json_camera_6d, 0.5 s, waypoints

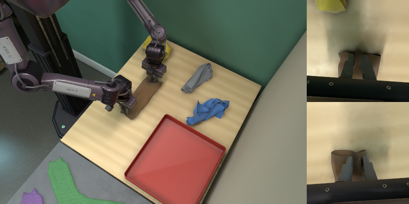R -131 33 1269, -2 48 88, -85 -47 24, 21. L 1 -118 1361, -3 48 88, 85 48 -24, 16. Base. Camera 1957, 2 -48 -88
{"right": {"position": [-0.131, 0.033, 1.269], "rotation": [-0.530, 0.740, -0.415, -0.848, -0.472, 0.241], "gripper": 0.021}, "left": {"position": [0.001, -0.118, 1.361], "rotation": [0.534, -0.734, 0.420, 0.845, 0.478, -0.239], "gripper": 0.016}, "base": [0.000, 0.000, 0.000]}

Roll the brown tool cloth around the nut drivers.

{"right": {"position": [-0.127, 0.033, 1.266], "rotation": [-0.530, 0.739, -0.415, -0.848, -0.473, 0.241], "gripper": 0.015}, "left": {"position": [0.002, -0.118, 1.360], "rotation": [0.533, -0.734, 0.420, 0.845, 0.477, -0.240], "gripper": 0.016}, "base": [0.000, 0.000, 0.000]}
